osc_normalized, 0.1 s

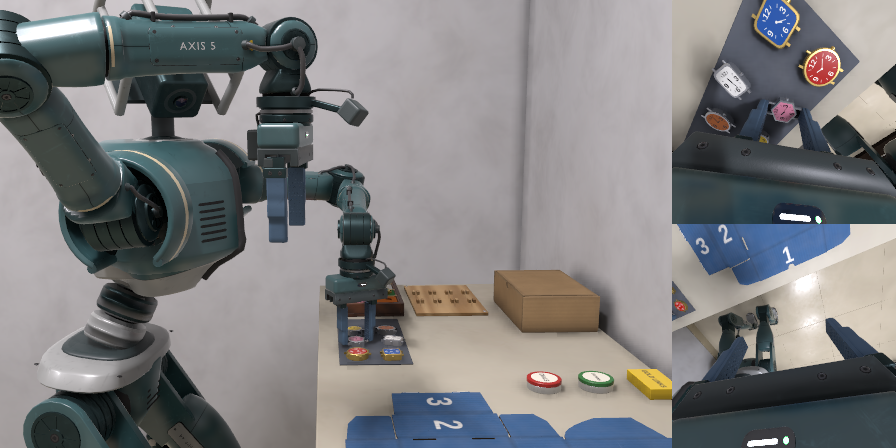R 306 -326 1114, 0 0 -100, 0 -100 0, 110. L 347 130 822, 0 0 -100, -85 -52 0, 44. Base. Camera 463 -1136 1246, -12 98 -16, 99 12 -1

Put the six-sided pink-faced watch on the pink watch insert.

[0.000, 0.000, 0.000, 0.000, 0.000, 0.000, -1.00, 0.004, 0.008, 0.056, 0.000, 0.000, -0.027, 0.23, 0.000, 0.000, 0.000]
